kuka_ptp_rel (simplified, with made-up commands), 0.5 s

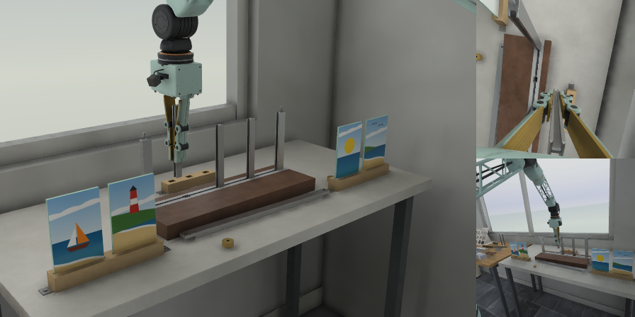R joints -6 56 79 0 44 -84, 961 91 133, 2 0 -100, 100 0 2, 13. Torso joints 219. Base. Camera -198 885 567, 72 -62 -31, -65 -76 1

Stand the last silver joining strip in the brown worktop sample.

PTP_REL {A1 -1.97, A2 -3.09, A3 10.81, A4 -0.04, A5 -7.69, A6 2.03}
GRIP(0.2)
